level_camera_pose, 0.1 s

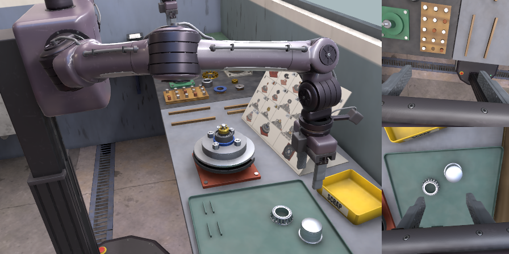R 244 517 637, 0 100 0, 18 0 -98, 68. L -106 361 1455, 0 100 0, 21 0 -98, 110. Base. Camera 705, -4 50 86, 100 7 0
R561629409500600500518500402068 L474590614500600500521500402110 B500500500

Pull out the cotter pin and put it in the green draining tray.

R554626419501600500518500402028
